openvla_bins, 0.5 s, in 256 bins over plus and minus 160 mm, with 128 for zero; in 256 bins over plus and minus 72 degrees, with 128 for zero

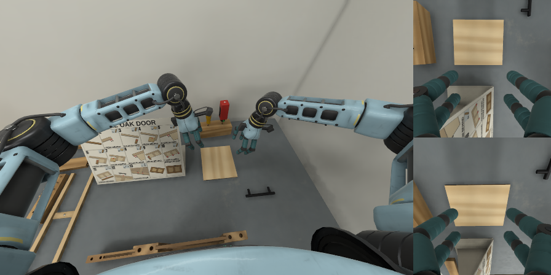R 148 30 608, -24 62 74, 10 78 -62, 64, tips 19 -40 131, 19 40 131, -19 40 131, -19 -40 131. L -41 1 540, 24 59 77, 10 78 -62, 64, tips 19 40 131, 19 -40 131, -19 -40 131, -19 40 131. Base. Camera 664, 0 -62 -78

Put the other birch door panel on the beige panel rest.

128 128 127 128 128 128 146 128 128 128 128 128 128 128 128 128 128 128 128 127 129 127 128 128 128 147 128 128 128 128 128 128 128 128 128 128 128 128 140 121 128
